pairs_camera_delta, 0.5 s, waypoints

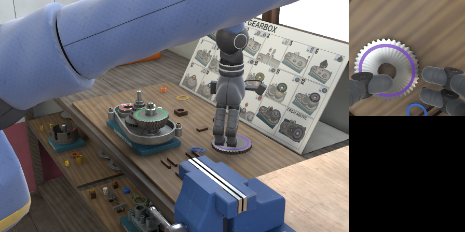R 141 59 1231, 2 92 40, -28 39 -88, 35, tips 0 -30 159, 15 28 160, -15 28 160. Base. Camera 597, -2 -92 -40

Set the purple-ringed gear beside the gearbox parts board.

position x=+1 y=+27 z=+11 rotation rx=+0.0 ry=+0.0 rz=+0.0 grip=+1 thumb thumb_x=+0 thumb_y=+0 thumb_z=+0 index index_x=+0 index_y=+0 index_z=+0 middle middle_x=+0 middle_y=+1 middle_z=+0 | base forward=+0 left=+0 turn_left=+0.0
